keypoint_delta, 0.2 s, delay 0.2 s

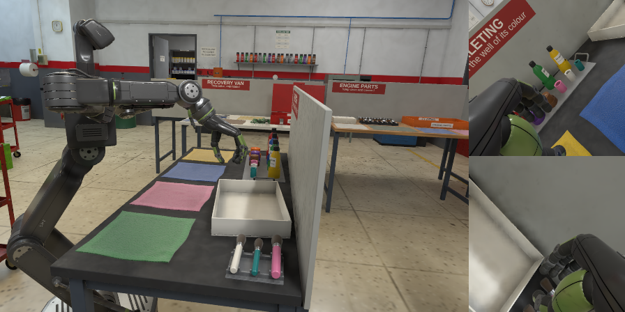R -10 248 898, 8 100 -5, 98 -7 19, 25, tips 16 29 123, 21 68 124, 4 72 125, -12 74 122, -27 76 109. L -178 278 1682, 27 95 -15, -83 31 46, 48, tips 15 -15 125, 21 -79 125, 4 -78 125, -12 -79 121, -28 -81 109. Base. Camera 481, 1 25 97, 100 -4 0

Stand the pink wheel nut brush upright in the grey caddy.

R521526437493502496519497488t500491501i500505501m500501500r500500500l500500500 L500500500504498497496501502t500500500i500499500m500500500r500499501l500500500 B500500500
